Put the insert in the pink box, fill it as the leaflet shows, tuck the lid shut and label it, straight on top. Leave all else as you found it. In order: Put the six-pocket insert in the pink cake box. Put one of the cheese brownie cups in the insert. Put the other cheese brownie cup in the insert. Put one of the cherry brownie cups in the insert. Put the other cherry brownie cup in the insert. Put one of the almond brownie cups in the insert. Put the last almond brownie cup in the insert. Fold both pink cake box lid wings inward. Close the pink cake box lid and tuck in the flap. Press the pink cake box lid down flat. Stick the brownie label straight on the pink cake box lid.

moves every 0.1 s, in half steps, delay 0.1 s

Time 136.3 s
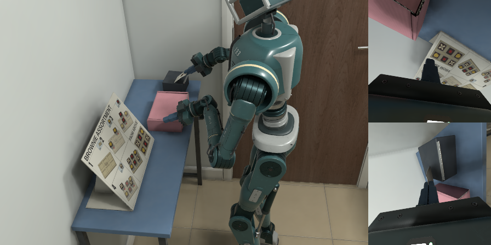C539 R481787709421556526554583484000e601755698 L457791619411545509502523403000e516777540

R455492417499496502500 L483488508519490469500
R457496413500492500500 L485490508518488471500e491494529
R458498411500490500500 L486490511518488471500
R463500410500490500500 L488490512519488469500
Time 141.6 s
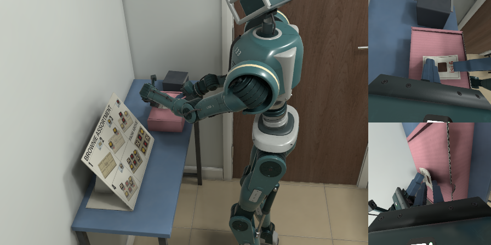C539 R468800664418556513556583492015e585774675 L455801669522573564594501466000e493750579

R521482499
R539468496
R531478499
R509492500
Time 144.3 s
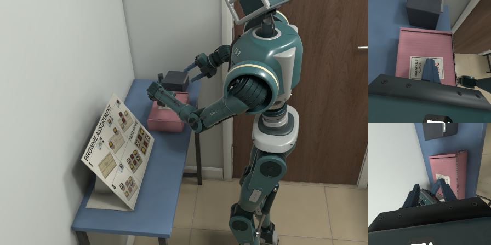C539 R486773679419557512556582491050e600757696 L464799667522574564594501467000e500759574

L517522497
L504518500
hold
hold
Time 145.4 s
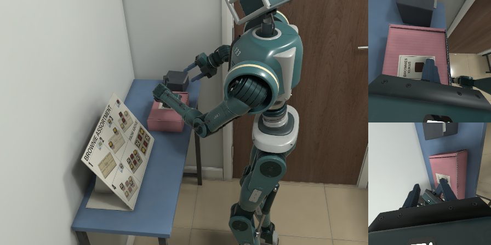C539 R486772679419557512556582492050e600757696 L469802666522574564594501467000e504763572

L500500500498500499510
L502478496498500499506
L501452489500500500514
L500440476
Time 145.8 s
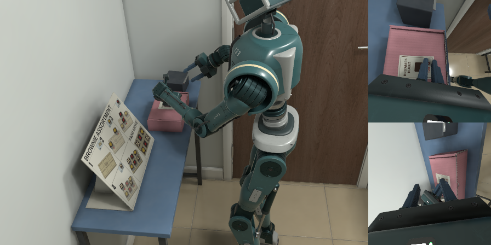C539 R486773679419557512556582491050e600757696 L469798666522574563594500467005e504763572

L499440464500500500521
L499438460e490506471
L502438459501500498516
L500438458
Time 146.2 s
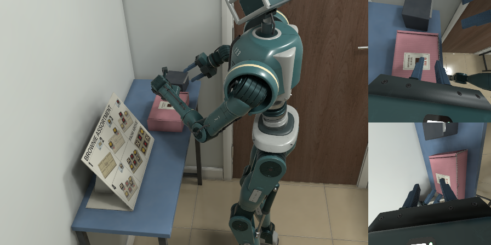C539 R486772679419557512556582492050e600757696 L469787659522574563594501467028e503765567

L499440460500502500513
L499446464
L501456470
L501474483
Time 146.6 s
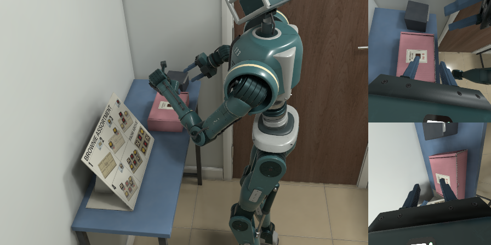C539 R486772679419557512556582492050e600757696 L469773650522574563594501466050e500765563

hold
L500500500
hold
L500500500
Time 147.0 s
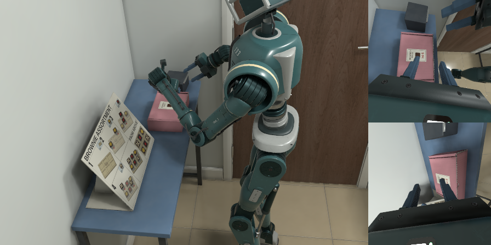C539 R486773679419557512556582492050e600757696 L469771648522574563594501466050e500765562

hold
hold
hold
hold
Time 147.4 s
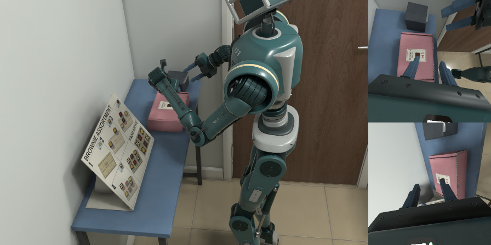C539 R486772679419557512556582492050e600757696 L469771648522574563594501466050e500765562

hold
hold
hold
hold
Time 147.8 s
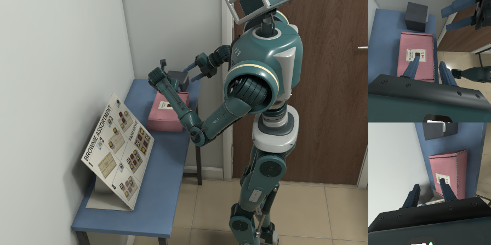C539 R486772679419557512556582492050e600757696 L469771648522574563594501466050e500765562

done
